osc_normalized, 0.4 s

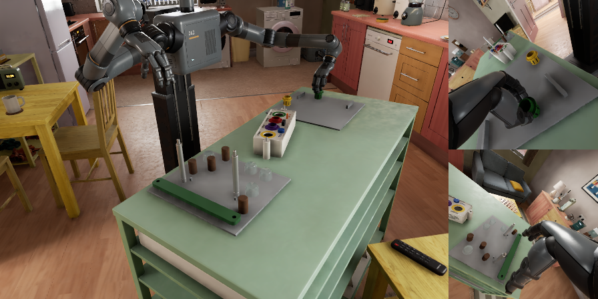R 374 -477 1227, 0 0 -100, 100 0 0, 96, tips 17 -13 122, 29 106 123, 6 107 125, -18 107 121. L 485 471 926, 0 -1 -100, -1 100 -1, 31, tips 17 -22 124, 25 -68 125, 6 -70 124, -13 -40 67. Base. Camera 1159 -1085 1512, -57 66 -49, 77 63 -5

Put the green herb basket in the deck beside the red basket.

[0.000, 0.000, 0.000, 0.000, 0.000, 0.000, -1.00, 0.000, 0.000, 0.000, 0.000, 0.000, 0.000, 0.000, 0.000, 0.000, 0.000, 0.000, 0.000, 0.000, 0.000, 0.003, 0.000, 0.000, 0.000, 0.68, 0.004, -0.057, -0.011, 0.004, 0.020, -0.004, 0.000, 0.003, -0.006, 0.000, 0.000, -0.021, 0.000, 0.000, 0.000]
